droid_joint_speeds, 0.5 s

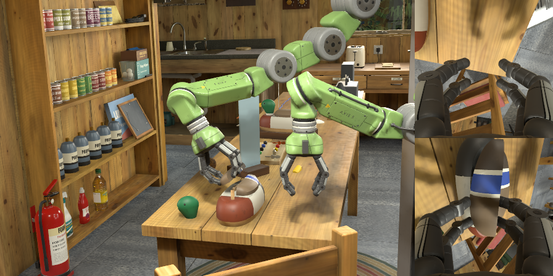R joints 0 42 18 24 150 135 -7, 562 -110 904, -38 33 -86, -65 57 51, 35, tips 19 -25 146, 18 26 145, -18 24 145, -18 -25 145. L joints -16 -6 27 95 113 154 103, 441 102 910, 2 1 -100, -89 45 -1, 43, tips 18 30 147, 18 -29 147, -18 -29 146, -18 30 147. Torso joints 786. Base. Camera 1131 1282 1375, -34 -91 -23, -93 35 -4

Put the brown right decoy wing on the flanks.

[0.00, 0.00, -0.01, 0.00, 0.01, -0.01, 0.01, 0.84, 0.000, 0.000, 0.000, 0.000, 0.000, 0.000, 0.000, 0.000, 0.000, 0.000, 0.000, 0.000, 0.00, 0.00, 0.00, 0.00, 0.00, 0.00, 0.00, 0.66, 0.000, 0.000, 0.000, 0.000, 0.000, 0.000, 0.000, 0.000, 0.000, 0.000, 0.000, 0.000, 0.000, 0.000, 0.000, 0.000]
